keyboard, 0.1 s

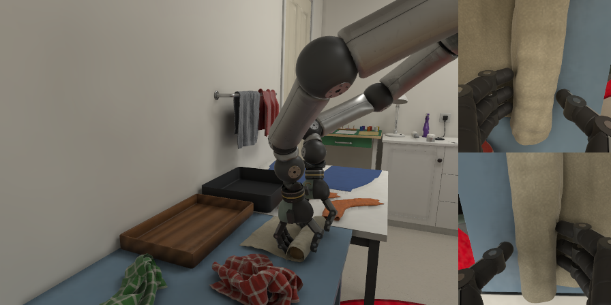R 272 420 949, 1 97 -23, -88 12 46, 50, tips 0 -35 144, 23 33 146, 0 33 146, -23 33 146. L 196 420 819, 19 98 12, 88 -11 -46, 51, tips 0 35 145, 23 -33 147, 0 -33 147, -23 -34 146. Camera 448, 0 19 98, 100 0 0

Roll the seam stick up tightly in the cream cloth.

R> d1 i2 j3 L> d1 f1 i2 j3 x1
